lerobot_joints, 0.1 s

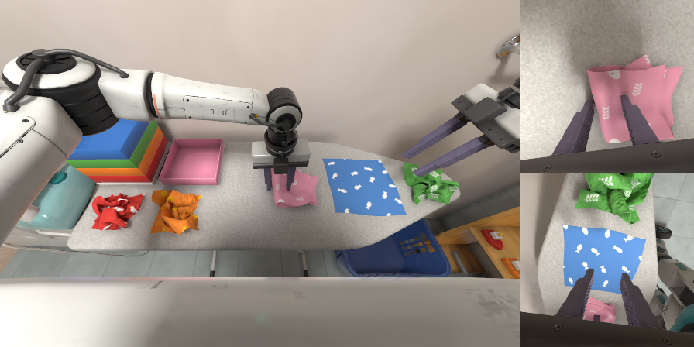R joints 112 80 -107 99 -67 88 -72, 410 -382 1010, 0 34 -94, -100 0 0, 45. L joints 91 5 -102 89 -88 75 -96, 412 -55 894, 0 -6 -100, 0 -100 6, 46. Torso joints 384. Base. Head 0 55. Camera 142 0 1343, 57 0 -82, 0 -100 0
{"right_j1.pos": 111.6, "right_j2.pos": 80.1, "right_j3.pos": -106.6, "right_j4.pos": 98.6, "right_j5.pos": -66.8, "right_j6.pos": 87.9, "right_j7.pos": -71.7, "right_grip.pos": 35, "left_j1.pos": 91.5, "left_j2.pos": 5.4, "left_j3.pos": -101.8, "left_j4.pos": 89.3, "left_j5.pos": -87.7, "left_j6.pos": 74.8, "left_j7.pos": -96.4, "left_grip.pos": 36, "t1.pos": 384.4, "forward.pos": 0.0, "left.pos": 0.0, "turn_left.pos": 0.0, "pan.pos": 0.0, "tilt.pos": 54.9}

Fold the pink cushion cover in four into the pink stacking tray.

{"right_j1.pos": 111.6, "right_j2.pos": 80.0, "right_j3.pos": -106.6, "right_j4.pos": 98.4, "right_j5.pos": -66.8, "right_j6.pos": 87.9, "right_j7.pos": -71.7, "right_grip.pos": 35, "left_j1.pos": 91.1, "left_j2.pos": 5.3, "left_j3.pos": -102.1, "left_j4.pos": 89.0, "left_j5.pos": -88.0, "left_j6.pos": 74.5, "left_j7.pos": -96.5, "left_grip.pos": 36, "t1.pos": 384.3, "forward.pos": -0.1, "left.pos": 0.1, "turn_left.pos": 0.0, "pan.pos": 0.0, "tilt.pos": 54.9}
